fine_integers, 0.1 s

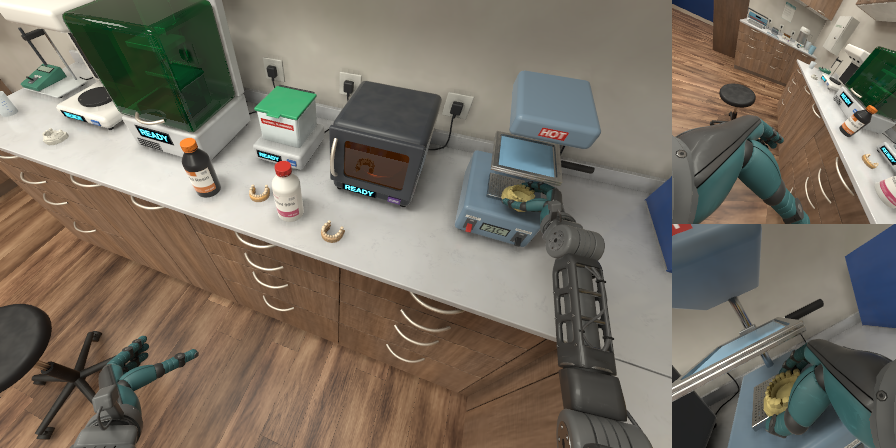R 609 -656 148, 85 17 -49, 25 -96 10, 61, tips 15 9 124, 24 82 125, 6 88 125, -11 43 56. L 484 212 167, 60 -55 -58, -52 -82 24, 96, tips 15 12 123, 21 -106 124, 4 -106 125, -13 -107 122. Camera 231 -24 733, 59 -20 -78, -32 -95 0
60941,-65635,14805,-26453,-4184,-15627,6127,1489,879,12413,2379,8174,12525,579,8837,12521,-1075,4275,5588,48380,21171,16700,23817,-5432,11010,9600,1502,1196,12309,2112,-10564,12424,397,-10618,12530,-1257,-10691,12154

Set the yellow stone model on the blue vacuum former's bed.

64350,-66799,14905,-26486,-4150,-15642,4605,1693,4100,11906,2266,6677,12353,599,6892,12144,-1078,4278,5581,48391,21168,16708,23817,-5426,11006,9600,1501,1195,12310,2112,-10562,12425,397,-10616,12531,-1257,-10692,12153
